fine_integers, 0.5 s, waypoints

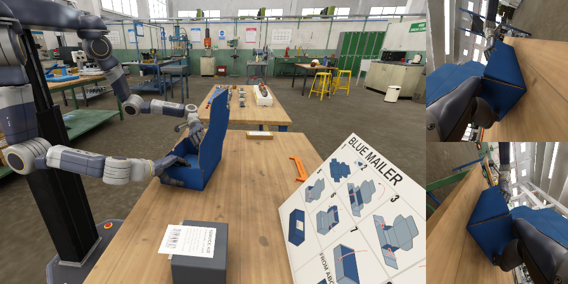R 499 -106 832, 64 20 -74, 14 92 37, 17, tips 7 28 122, 25 59 124, 4 62 125, -13 64 122, -30 71 111. L 535 131 832, 55 -38 -74, 12 92 -38, 8, tips 5 -35 120, 20 -56 124, 5 -61 123, -13 -66 123, -28 -72 110. Base. Camera 681 -725 1262, -11 91 -41, 99 11 0
49853,-10599,83190,3449,24267,4092,1708,727,2804,12250,2547,5863,12449,371,6160,12519,-1252,6443,12229,-3041,7110,11099,53483,13096,83212,-31,24835,-5381,835,468,-3543,11983,2002,-5615,12351,452,-6141,12313,-1295,-6577,12260,-2785,-7219,10958,0,0,0

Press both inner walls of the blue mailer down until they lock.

50519,-11016,81721,3368,24058,4080,2437,1450,2876,12437,1794,7110,12497,377,6516,12525,-1234,6634,12160,-2759,6902,10896,53900,12989,81801,57,24633,-5416,566,698,-3849,11845,2000,-5624,12351,454,-6162,12314,-1297,-6585,12258,-2797,-7188,10963,9,3,1
